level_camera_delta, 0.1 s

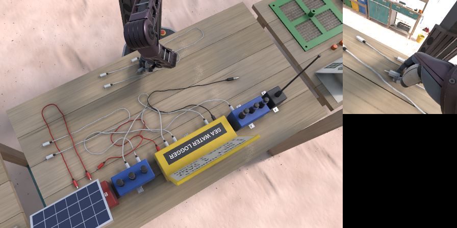R -68 1219 627, -31 93 -21, -54 1 84, 2, tips 13 29 104, 15 50 105, 6 36 61, -8 34 55, -18 33 49. Base. Camera 1231, 5 95 31, 100 -6 0

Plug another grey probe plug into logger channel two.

R500500500500500500498t501511496i500489496m500500497r500500498l501501498 B500500500
